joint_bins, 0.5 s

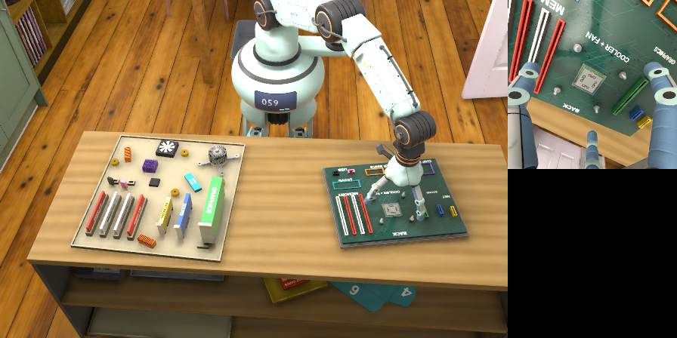R joints -32 58 56 -2 62 -67, 564 358 77, 1 1 -100, -17 99 0, 142, tips 0 -82 147, 70 41 147, -70 40 147. Torso joints 320. Base. Camera 1474 85 1176, -67 -9 -74, -8 100 -4

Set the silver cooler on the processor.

129 120 136 128 128 127 220 128 139 127 120 123 128 137 123 128 128 128 128 128
